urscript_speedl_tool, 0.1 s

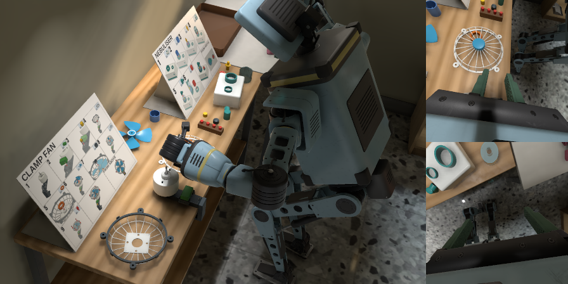R 371 1077 1730, 0 100 0, 50 0 87, 110. L 24 1180 1178, 27 76 59, 90 1 -43, 35. Base. Camera 1303, 5 68 73, 100 -8 0

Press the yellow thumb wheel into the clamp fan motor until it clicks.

speedl(in_tool([0.000, 0.000, 0.000, 0.00, 0.00, 0.00]), a=5) # right
rq_move(0) # right
speedl(in_tool([0.143, -0.073, 0.155, -0.16, -0.43, 0.16]), a=5) # left
rq_move(174) # left
set_base([0.000, 0.000, 0.00])
